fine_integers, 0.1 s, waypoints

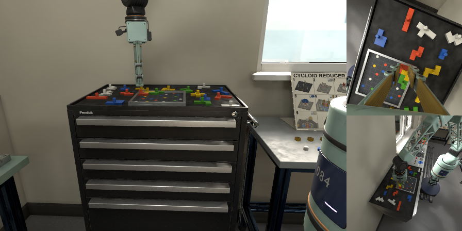R 656 -564 74, -1 0 -100, 23 -97 0, 30. Base. Camera 454 425 232, 5 -95 -31, -100 -5 0
65597,-56357,7392,-31189,-3588,111,2967,0,0,0

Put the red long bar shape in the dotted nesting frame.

72309,-54423,7292,-31250,-3513,-13,2967,31,2,-2
